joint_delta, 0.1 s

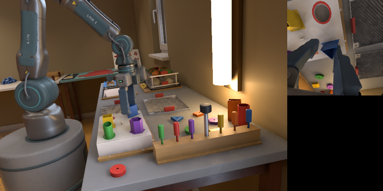R joints 21 6 132 2 42 18, 377 -125 79, 1 1 -100, 63 77 2, 47. Torso joints 106. Base. Camera 197 -886 336, 28 92 -26, 94 -32 -11

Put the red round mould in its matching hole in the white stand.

R497487491499521504500
